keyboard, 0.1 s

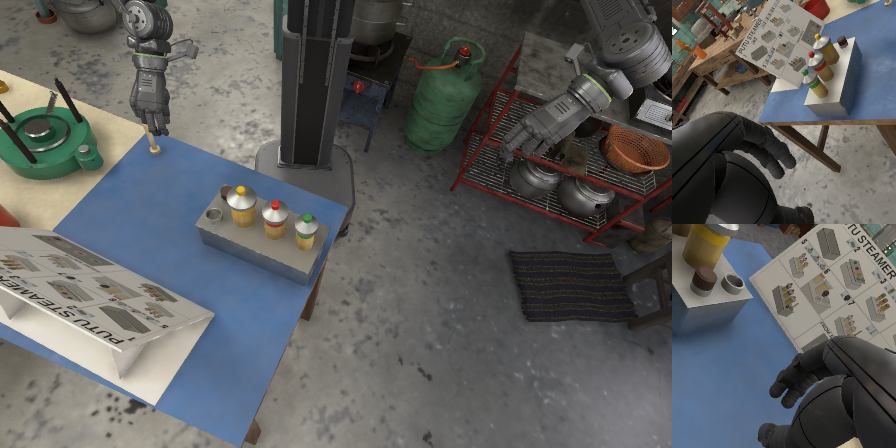R -292 645 621, 0 100 0, -3 0 -100, 21, tips 13 23 104, 20 56 105, 5 56 105, -8 34 55, -18 34 49. L 388 457 464, 0 100 0, 89 0 45, 32, tips 13 -17 105, 20 -62 105, 5 -62 105, -8 -34 56, -18 -33 50. Base. Camera 805, 12 84 52, 99 -14 0

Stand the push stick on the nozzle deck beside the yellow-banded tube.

R> a14 f2 w12 q3 z7 index 0 1 0 middle 0 1 0 L> x1
